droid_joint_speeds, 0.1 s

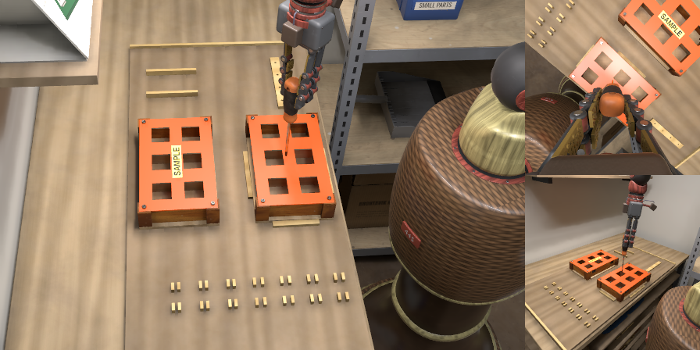R joints 36 -12 29 111 5 50 -60, 379 -226 266, 5 4 -100, 37 -93 -2, 31. Torso joints 297. Base. Camera 978 623 1208, -35 -55 -75, -87 48 5

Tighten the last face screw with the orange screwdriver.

[0.43, -0.02, 0.01, 0.00, 0.00, 0.12, -2.37, 0.89, 0.000, 0.000, 0.000, 0.00]
